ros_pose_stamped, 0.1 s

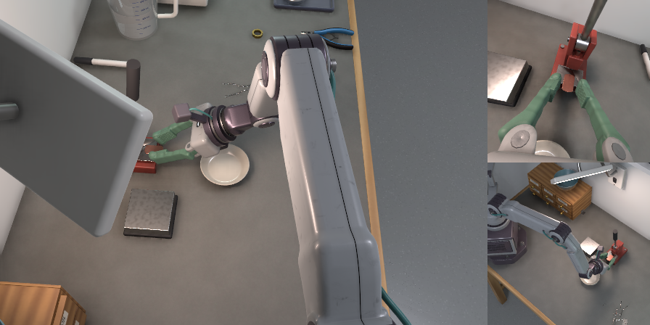R 500 -136 42, 57 59 -57, 71 -70 -1, 27. Camera 74 86 740, 37 -38 -85, -67 -74 5
pose: {position: {x: 0.5004, y: -0.1363, z: 0.0418}, orientation: {x: -0.818, y: -0.340, z: -0.425, w: 0.186}}
gripper: {position: 0.0270}

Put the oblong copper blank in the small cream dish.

pose: {position: {x: 0.5005, y: -0.1364, z: 0.0419}, orientation: {x: -0.818, y: -0.340, z: -0.425, w: 0.185}}
gripper: {position: 0.0000}
